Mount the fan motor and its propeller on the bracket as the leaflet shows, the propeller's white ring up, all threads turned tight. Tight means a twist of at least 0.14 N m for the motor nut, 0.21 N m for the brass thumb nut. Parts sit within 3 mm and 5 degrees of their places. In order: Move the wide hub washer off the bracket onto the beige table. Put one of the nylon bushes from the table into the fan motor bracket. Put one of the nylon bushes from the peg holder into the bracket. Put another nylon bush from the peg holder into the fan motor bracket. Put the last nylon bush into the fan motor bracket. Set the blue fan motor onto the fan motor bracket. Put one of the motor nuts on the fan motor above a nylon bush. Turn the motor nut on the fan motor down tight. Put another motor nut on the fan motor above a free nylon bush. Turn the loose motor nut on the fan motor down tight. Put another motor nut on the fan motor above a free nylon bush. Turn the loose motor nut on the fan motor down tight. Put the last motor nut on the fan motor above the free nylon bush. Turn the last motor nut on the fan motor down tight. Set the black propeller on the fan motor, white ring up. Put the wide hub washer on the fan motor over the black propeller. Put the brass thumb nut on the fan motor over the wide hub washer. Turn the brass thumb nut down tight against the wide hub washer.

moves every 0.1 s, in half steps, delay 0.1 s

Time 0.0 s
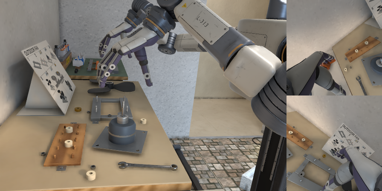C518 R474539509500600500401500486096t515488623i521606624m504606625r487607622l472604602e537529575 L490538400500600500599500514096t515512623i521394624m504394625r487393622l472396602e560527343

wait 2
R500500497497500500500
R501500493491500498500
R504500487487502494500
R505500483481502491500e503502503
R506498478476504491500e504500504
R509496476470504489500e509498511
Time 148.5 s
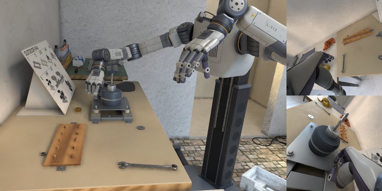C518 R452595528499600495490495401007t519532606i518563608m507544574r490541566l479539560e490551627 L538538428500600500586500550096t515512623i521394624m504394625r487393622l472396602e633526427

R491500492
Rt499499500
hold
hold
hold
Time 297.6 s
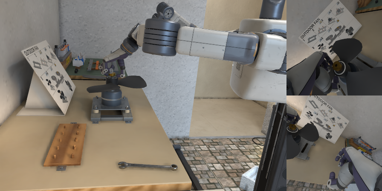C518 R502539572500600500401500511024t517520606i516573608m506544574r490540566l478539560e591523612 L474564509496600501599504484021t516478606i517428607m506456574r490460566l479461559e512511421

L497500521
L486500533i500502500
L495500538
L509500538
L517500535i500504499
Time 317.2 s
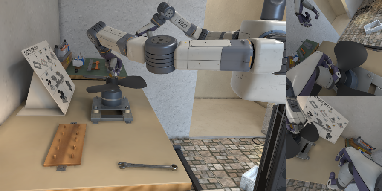C518 R503538572500600500401500511024t517520606i516573608m506544574r490540566l478539560e590524612 L473565516501600502459503409000t527454602i520448606m507455562r490457556l478458551e514525435

L477498493500528500500i504520486e514466567
L476500494501518499500t494487490i505521484
Lt494490494
Lt495496500i505521481
Lt496499503
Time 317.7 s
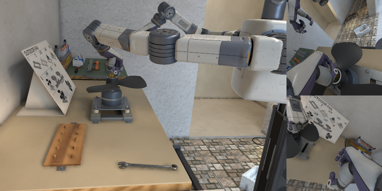C518 R504538573500600500401500511024t517520606i516573608m506544574r490540566l478539560e591523612 L473564516502600502444503417000t524442594i519449609m507455562r490457556l478458551e516520445

hold
L492506500500500500500t497500502
hold
hold
hold
L497502503500500500500
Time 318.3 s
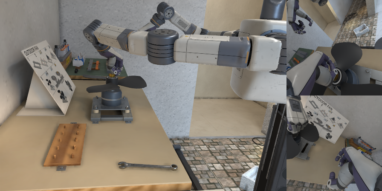C518 R503539572500600500401500511024t517520606i516573608m506544574r490540566l478539560e591523612 L473564516501600502444502417000t524442594i519450610m507455562r490457556l478458551e516520444

hold
Lt498495501i506522479
hold
hold
L499502501500500500500
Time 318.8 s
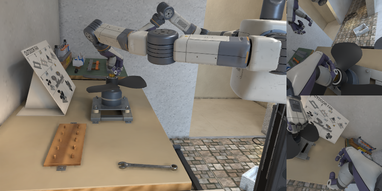C518 R503539572500600500401500511024t517520606i516573608m506544574r490540566l478539560e591523612 L473564516501600501444501417000t524443595i519450610m507455562r490457556l478458551e516520444

hold
hold
hold
Lt497498502i505519480m500500501
Lt495510508i502507489m500500502r500502502l500500502
Lt494524510i499487497m500501507r500501504l501503504
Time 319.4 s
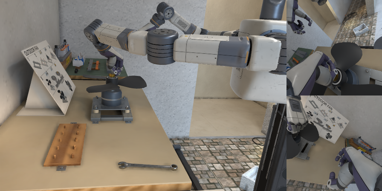C518 R502539572500600500401500511024t517520606i516573608m506544574r490540566l478539560e591523612 L473564516500600500444501417000t524442595i519450610m507455563r490457556l478458551e516520444

Lt493536512i497477498m500501510r500502506l500502506
Lt493539513i498475497
Lt495534508i498486499m500500506l500500503
Lt496527503i499497500r500500502
Lt497523502r500500502l501500502
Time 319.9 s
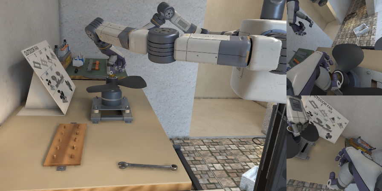C518 R503539573500600500401500511024t517520606i516573608m506544574r490540566l478539560e591523612 L475562518500600501443501418018t516474606i517426607m507457574r490459563l478460557e516519445

L479514484500494497500t499521500
L453508471503482497500t500520499r500500502
L446506470503468497500t502514498r500500502l500500501
L459506479501452499500t502502498
L488496495500440500500t502489498
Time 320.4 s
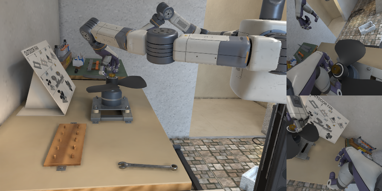C518 R502539572500600500401500511024t517520606i516573608m506544574r490540566l478539560e591524612 L467562514501600502456502410037t515494609i517427608m507456574r490459565l479460559e515519443

L503496500500430500500t501486498e485502397
L504498498503426500500
L501502499503422500500
L500500500503424500500
L501498501501448499500
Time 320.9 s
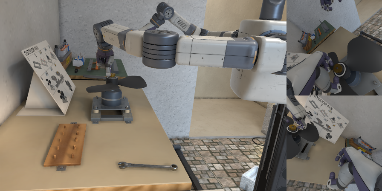C518 R502539572500600500401500511024t517520606i516573608m506544574r490540566l478539560e591524612 L467562513499600502521502402022t516479607i517427608m507456574r490459566l479460559e512518419

L501498501500476500500
hold
L500502500500500500500
L500500500
L504498501500496500500
